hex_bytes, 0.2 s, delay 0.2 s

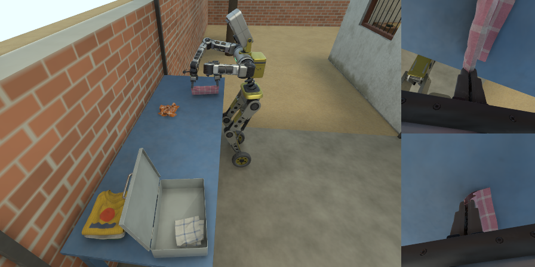R -92 914 1760, -12 99 -1, -6 0 100, 2. L 148 913 1776, 12 99 1, -6 0 100, 2. Base. Camera 1013, -1 65 76, 100 1 0

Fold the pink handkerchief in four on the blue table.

7F171188E7D18167FBF398147148947B97D2809F5A800800800
